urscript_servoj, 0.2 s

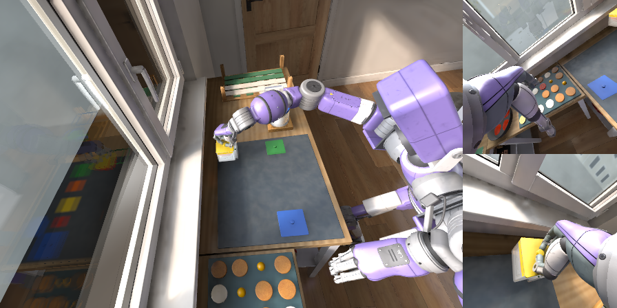R joints 141 33 -102 62 -113 76 -113, 726 -282 169, 3 -3 -100, 82 -57 4, 4, tips 18 33 106, 18 59 108, 7 45 63, -10 43 55. L joints 156 71 -67 120 97 -106 50, 407 271 338, 0 0 -100, -100 0 0, 96, tips 15 12 123, 21 -106 124, 4 -106 125, -13 -107 122. Torso joints 285. Base. Camera 626 380 915, 8 -63 -77, -99 5 -13
servoj([2.4542, 0.5790, -1.7834, 1.0885, -1.9679, 1.3217, -1.9752]) # right
rq_move(245) # right
set_thumb([0.018, 0.033, 0.106]) # right
set_index([0.018, 0.059, 0.108]) # right
set_middle([0.007, 0.045, 0.063]) # right
set_ring([-0.010, 0.043, 0.055]) # right
servoj([2.7229, 1.2396, -1.1621, 2.1016, 1.6981, -1.8518, 0.8749]) # left
rq_move(0) # left
set_thumb([0.015, 0.012, 0.123]) # left
set_index([0.021, -0.106, 0.124]) # left
set_middle([0.004, -0.106, 0.125]) # left
set_ring([-0.013, -0.107, 0.122]) # left
set_torso([0.285])
set_base([0.000, 0.000, 0.0000])

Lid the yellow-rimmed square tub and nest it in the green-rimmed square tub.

servoj([2.4642, 0.6285, -1.7717, 1.0342, -1.9526, 1.2971, -2.0781]) # right
rq_move(254) # right
set_thumb([0.019, 0.041, 0.102]) # right
set_index([0.020, 0.052, 0.104]) # right
set_middle([0.007, 0.044, 0.063]) # right
set_base([0.000, 0.000, 0.0002])
